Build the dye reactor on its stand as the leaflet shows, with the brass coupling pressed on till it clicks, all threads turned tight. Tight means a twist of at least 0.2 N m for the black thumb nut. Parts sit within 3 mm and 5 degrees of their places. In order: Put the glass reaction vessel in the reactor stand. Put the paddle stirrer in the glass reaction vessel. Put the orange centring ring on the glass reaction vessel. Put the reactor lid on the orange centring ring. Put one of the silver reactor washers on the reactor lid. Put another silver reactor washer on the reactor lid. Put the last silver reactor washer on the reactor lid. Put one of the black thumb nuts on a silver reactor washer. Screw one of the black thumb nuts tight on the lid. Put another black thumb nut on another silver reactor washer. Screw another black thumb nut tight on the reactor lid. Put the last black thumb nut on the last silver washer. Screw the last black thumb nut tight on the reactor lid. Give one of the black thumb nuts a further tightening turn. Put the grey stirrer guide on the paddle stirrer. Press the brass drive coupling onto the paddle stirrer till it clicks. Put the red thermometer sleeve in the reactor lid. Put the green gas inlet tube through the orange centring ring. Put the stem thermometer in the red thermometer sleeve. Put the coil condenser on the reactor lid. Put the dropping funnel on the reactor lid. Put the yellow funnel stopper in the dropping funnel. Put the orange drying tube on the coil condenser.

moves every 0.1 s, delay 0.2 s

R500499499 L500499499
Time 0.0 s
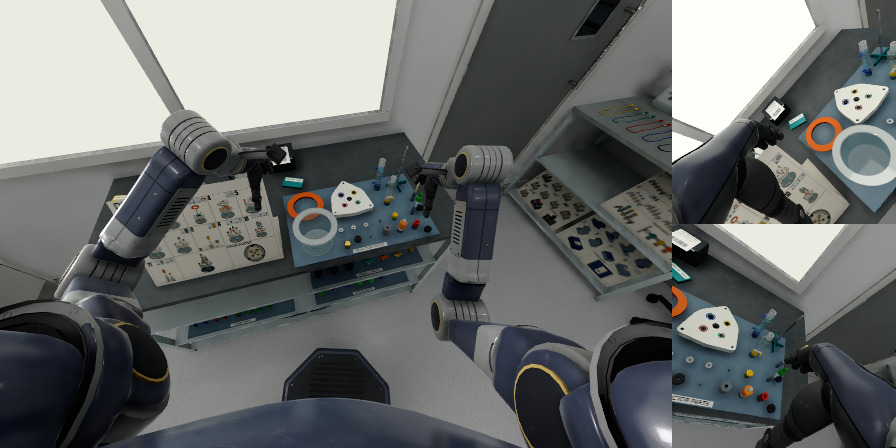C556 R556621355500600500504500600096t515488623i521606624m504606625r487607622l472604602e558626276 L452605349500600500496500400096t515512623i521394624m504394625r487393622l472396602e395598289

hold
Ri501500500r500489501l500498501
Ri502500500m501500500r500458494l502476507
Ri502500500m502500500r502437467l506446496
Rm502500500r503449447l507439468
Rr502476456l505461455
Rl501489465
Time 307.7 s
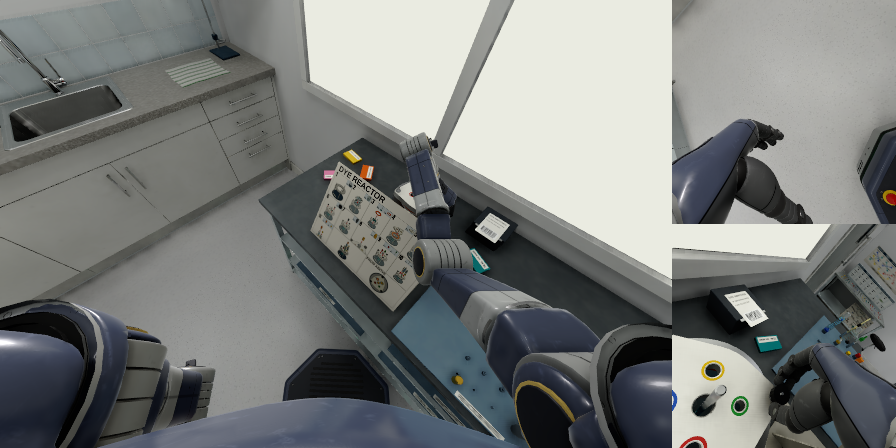C556 R575649363500600500594500466023t515527625i524565626m506566625r490543557l478542551e550615293 L379746236542581460571443459096t515512623i521394624m504394625r487393622l472396602e427633245

R501500499500445500500t500499499r500498504l500499501
R500500499501445500500r500499504l501498505
R500500498501445500500r500498506l500499504e515516465
R501500498501446500500r500499505l500499503
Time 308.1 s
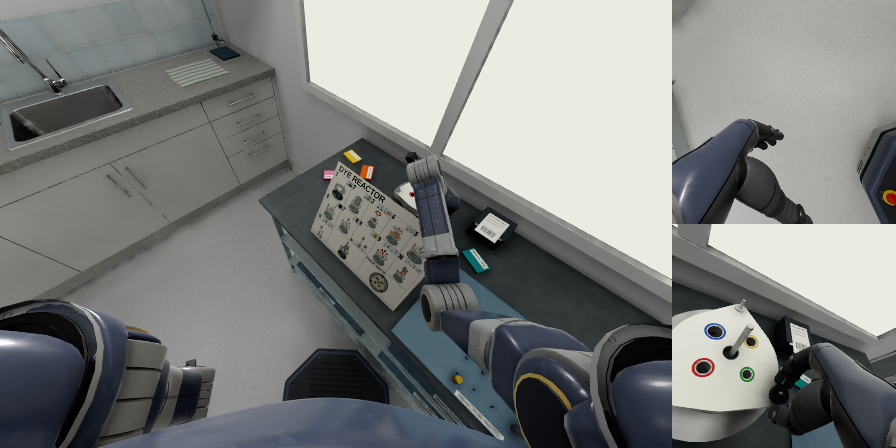C555 R575649363500600499589501547027t515526625i524568626m506568625r490542559l478541552e555627275 L379746236542581460571443459096t515512623i521394624m504394625r487393622l472396602e426633245

R501500499500446500500r500498503l501498503
R501500499500445500500r500500502
R502500500501445501500r500500502l501499502
R502499500501445501500l500500501
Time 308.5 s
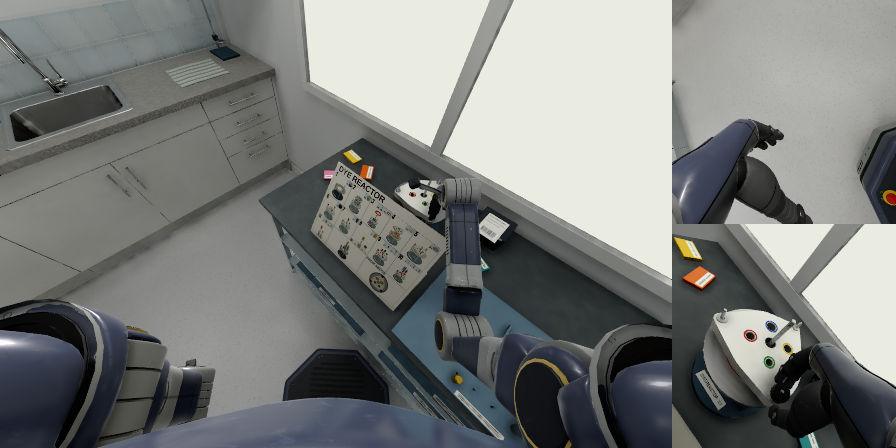C555 R575649363501600499516501599028t515525624i524568626m506568625r490540565l479538557e561629268 L379746237542581460571443459096t515512623i521394624m504394625r487393622l472396602e426633245

R501499500500445501500
R501499499499445501500l500501501
R501499499499445501500
R501499499500446501500l500501501
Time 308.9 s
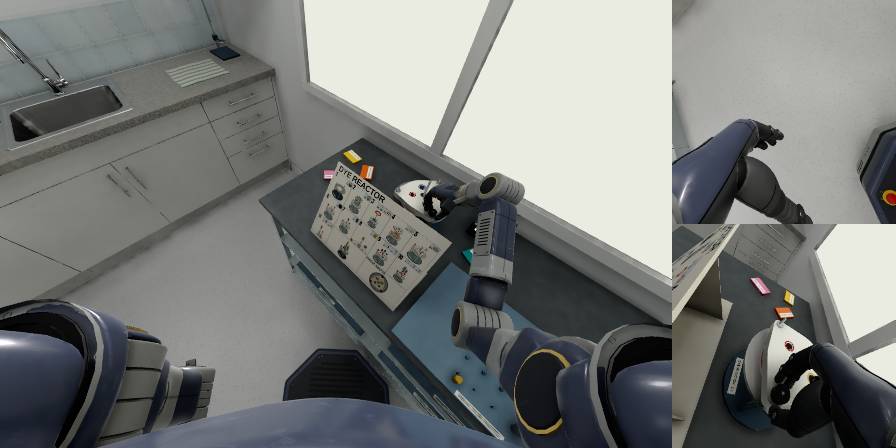C555 R575649363501600500446501584028t515525624i524568626m506568625r490540566l479538558e572622276 L379746237542581460571443459096t515512623i521394624m504394625r487393622l472396602e426633245

R501499499500447501500
R500498499500454501500l500500501
R500497499500474501500
hold
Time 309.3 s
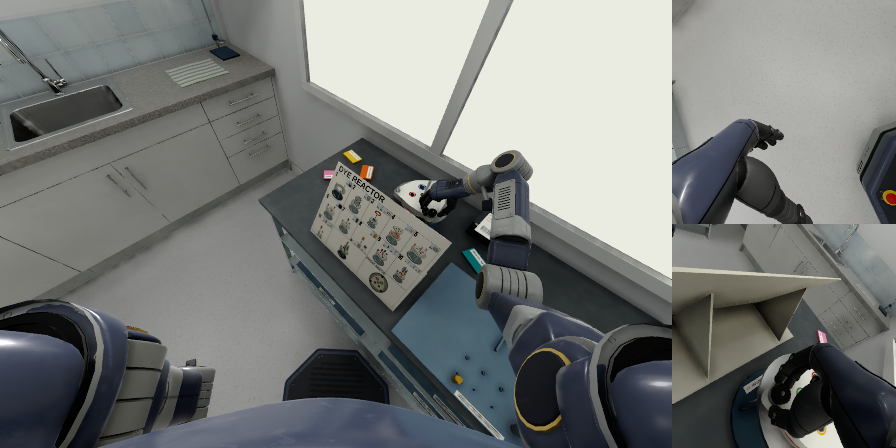C556 R575649363500600500402500520028t515525624i524568626m506568625r490540566l479539559e580606292 L379746236542581460571443459096t515512623i521394624m504394625r487393622l472396602e426633245

hold
R500500498500500500500
hold
hold
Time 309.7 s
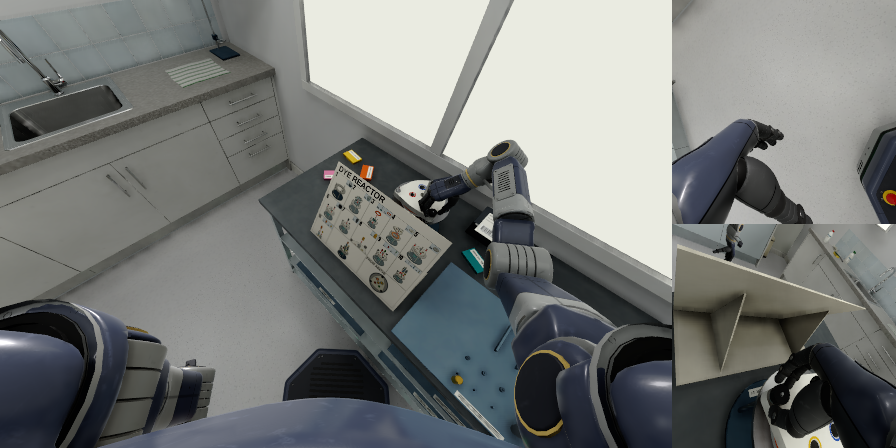C556 R575649363500600500400500506028t515525624i524568626m506568625r490540566l479539560e580604294 L379746236542581460571443459096t515512623i521394624m504394625r487393622l472396602e426633245

hold
R500499499500501500500t500501500i499497499m500499500
Rt500504500i499494499m500496500
R500499499500501500500i500495500m500496500
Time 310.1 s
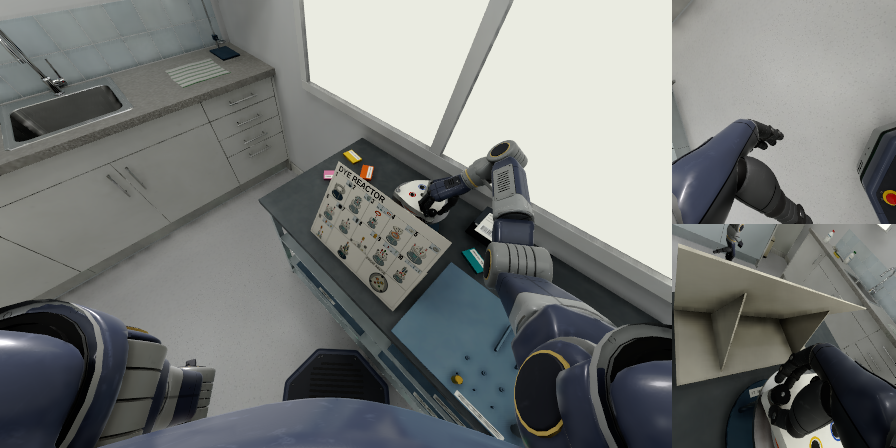C556 R575649363500600500400500506028t515525624i524568626m506568625r490540566l479539560e580604294 L379746236542581460571443459096t515512623i521394624m504394625r487393622l472396602e426633245

R500500499500505500500t500504500m500495500
R500500499500523500500t500501500i500501500m500499500
R501500498500542500500t501510497i499496498m500496498r500500499l500500499
R501500498500551500500t503520494i498491497m499492497r500500497l501500497
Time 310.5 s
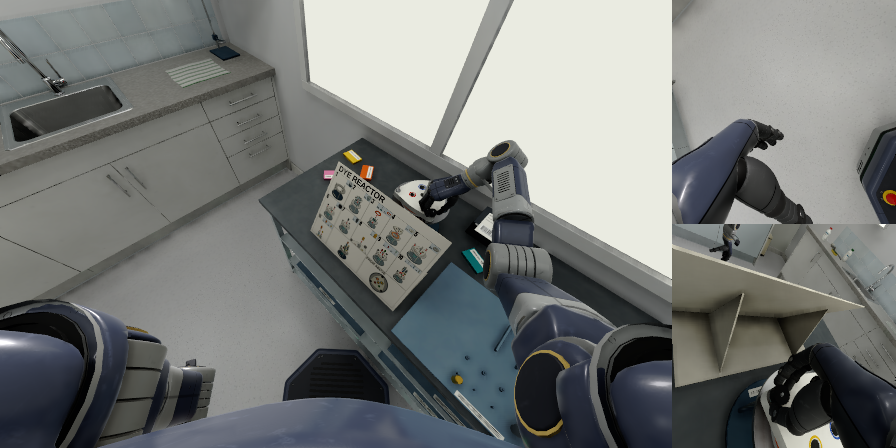C556 R575649363500600500401500514021t515528624i524563626m506564625r490540566l479539560e580608290 L379746236542581460571443459096t515512623i521394624m504394625r487393622l472396602e426633245

R500499498500554500500t504527490i498486495m499488494
R500499499500555500500t504525491m499487495r500500497l501501497
R499499499500555500500i498485495m500486494r500500497l501500497
R499499499500555499500i497485495
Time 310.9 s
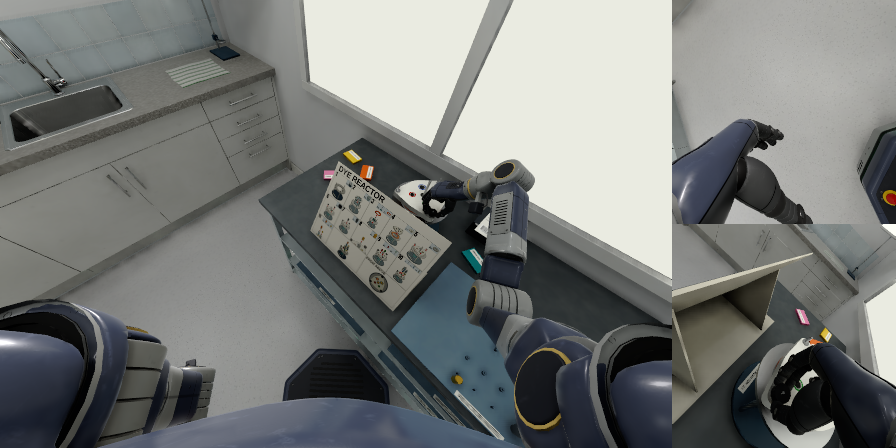C555 R575649363500600499439500579017t515532623i524563625m506564625r491540564l479539557e570624274 L379746236542581460571443459096t515512623i521394624m504394625r487393622l472396602e426633245

R500499499500554499500r500500497l500500498
R500499499500554500500r499500497l500500498
R500499499500555500500
R500499499500555499500t503525490m499487495r500501497l500501498
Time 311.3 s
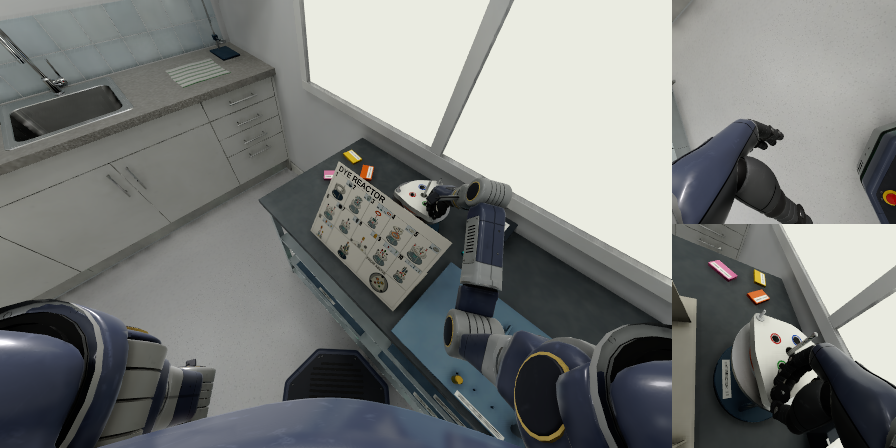C556 R575649363499600500526500596017t515531624i524563625m506563625r491540560l479539554e561629267 L379746236542581460571443459096t515512623i521394624m504394625r487393622l472396602e427633245

R500499499500555499500
R501499499500555500500e491485534
R501499499500555500500
R501499499499555500500m500488495r499501499l500501499
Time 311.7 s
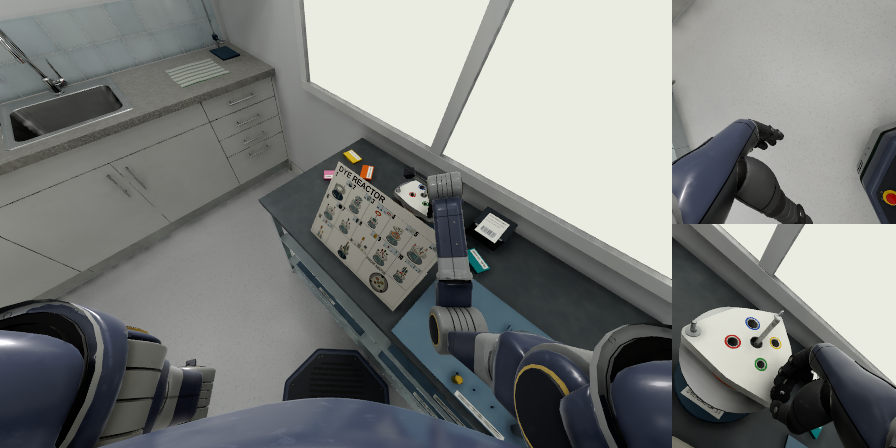C556 R575649363499600500589500546017t515531624i524563625m506563625r491541557l479540552e556626277 L379746236542581460571443459096t515512623i521394624m504394625r487393622l472396602e427633245

R501499499499555500500t502524491m500489495
R501499499500554500500
R501499499500551500500t502522492i498487496m500490496r500502499
R501499498500534500500i498488496m500491496
